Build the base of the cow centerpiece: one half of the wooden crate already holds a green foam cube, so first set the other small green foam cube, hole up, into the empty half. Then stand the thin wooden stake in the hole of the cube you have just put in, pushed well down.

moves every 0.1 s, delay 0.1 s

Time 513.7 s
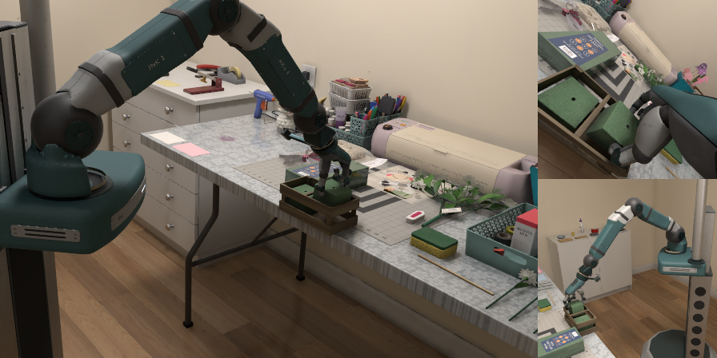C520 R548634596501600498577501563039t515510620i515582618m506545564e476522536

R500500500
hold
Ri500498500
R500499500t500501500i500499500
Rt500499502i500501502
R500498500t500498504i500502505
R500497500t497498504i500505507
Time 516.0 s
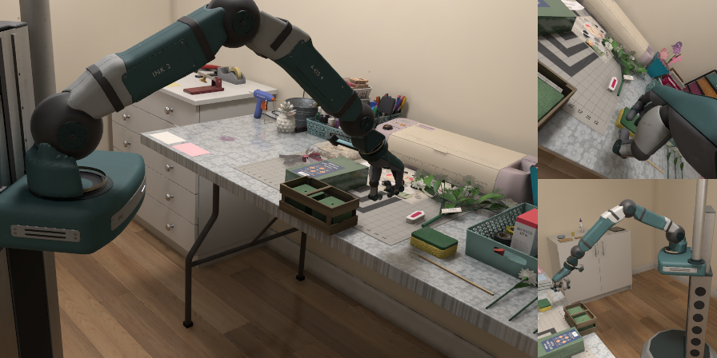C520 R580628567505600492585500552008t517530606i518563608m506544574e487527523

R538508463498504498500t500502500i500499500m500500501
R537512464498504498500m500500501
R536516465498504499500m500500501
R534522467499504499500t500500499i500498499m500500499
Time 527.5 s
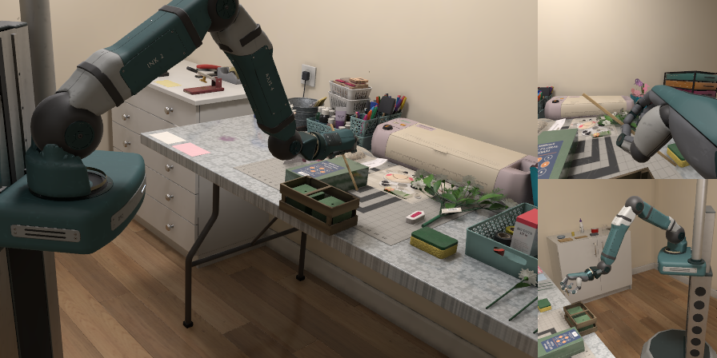C520 R553611606528559576591459498000t518537606i519552608m507544564e475520535

R498489500515504508500
R497493499515503508500
R497497499516503508500
R497505499515503508500
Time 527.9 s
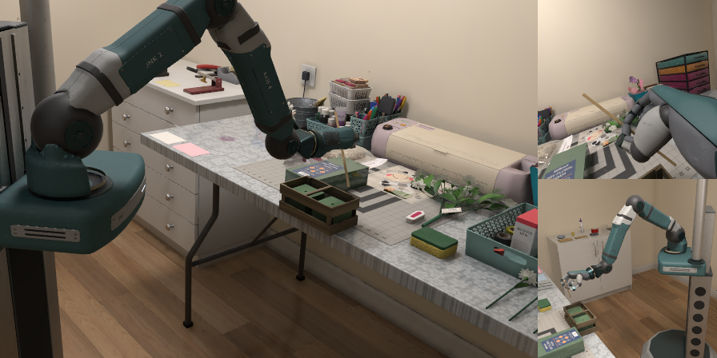C520 R552606606526543586595473485000t518537606i519552608m507544564e475520535

R497514498515503508500
R497519498514502507500
R498520498511502506500
R498515498507501504500
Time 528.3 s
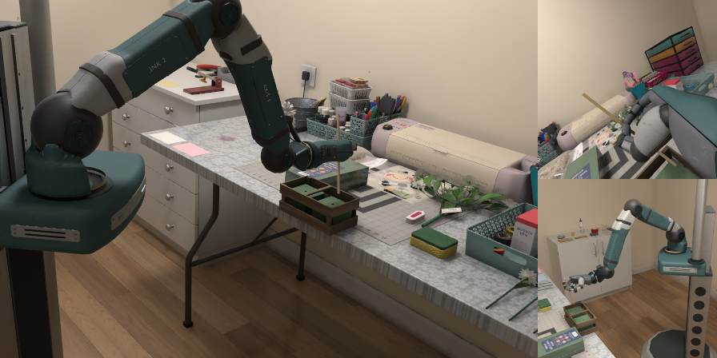C520 R551612606525527593597488477000t518537606i519552608m507544564e478527538

R499507499
hold
R500500500500500500500
hold
R500502500500500501500
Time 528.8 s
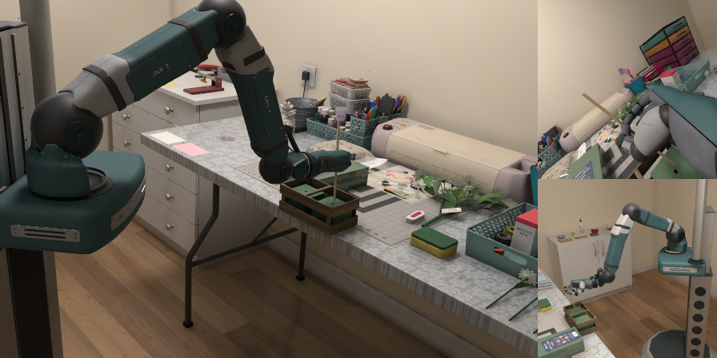C520 R551614605525524594597492476000t518537606i519552608m507544564e479528539

R499505501499500502500
R499506502499500502500
R500505502t502503499
R500503502500500501500
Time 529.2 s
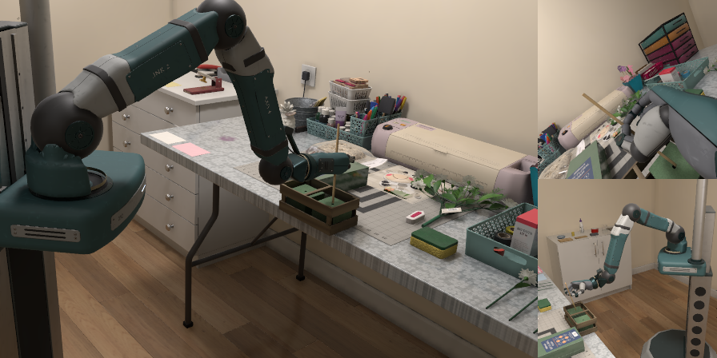C520 R551617606524525594597494476000t518537606i519552608m507544564e479529539

R500502502
R500501502501500500500
hold
R500500497504501499500
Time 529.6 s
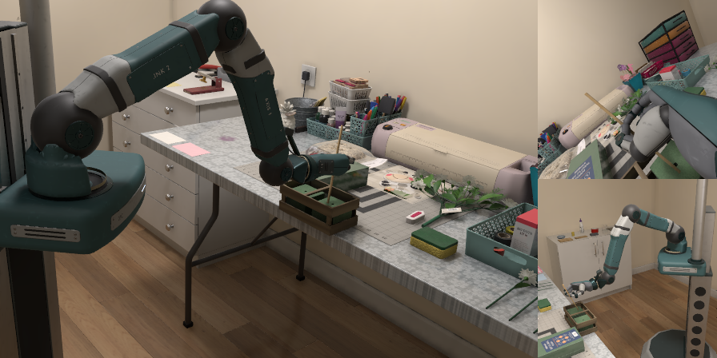C520 R551617607524524594597494477000t519537606i519552608m507544564e479530540

R499500492508502499500
R499500489511502499500
R499499488513502498500
R499500487514502498500
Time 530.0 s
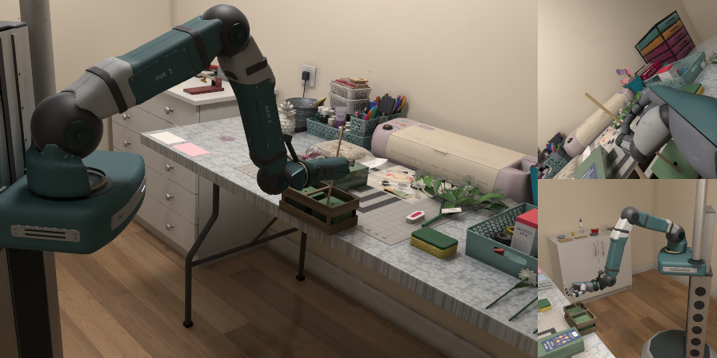C520 R550616603527510596596496473000t519537606i519552608m507544564e482534540

R499502487513502499500
R499504488511501499500
R499507490509501499500
R500507493506501499500
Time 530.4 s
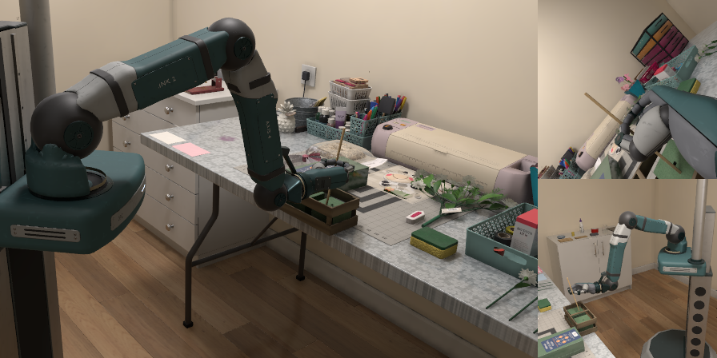C520 R550617599529495596596499471000t520537606i519552608m507544564e484539540

hold
Rt498503499
hold
hold
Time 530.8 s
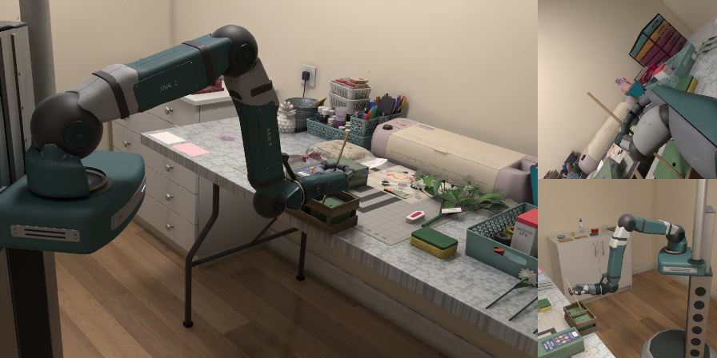C520 R550618597529491595596500471000t520537607i519553608m507544564e485542540

R500493500
R500487501498500501500
R500488505494500501500
R500493508490499501500
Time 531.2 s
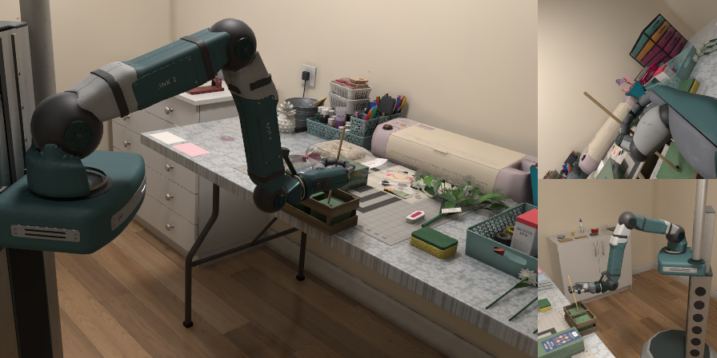C520 R550614598529495596596499471000t519537607i519552608m507544564e484537539

R501498511487499501500
R501499512486498501500
R501500511486498502500
R501500509487498502500
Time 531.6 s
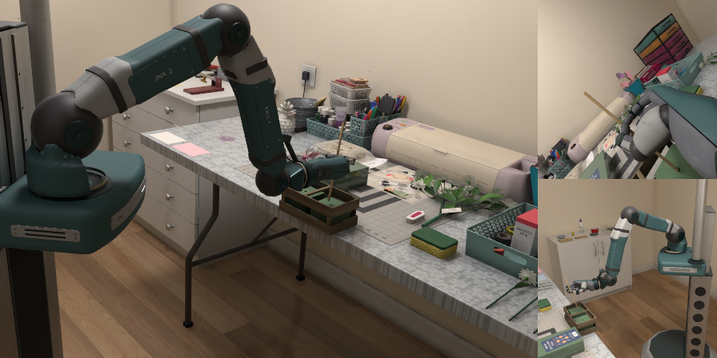C520 R550615603527515595596496474000t519537607i519552608m507544564e480531539

R501499507490498501500
R500500505493499501500
hold
hold
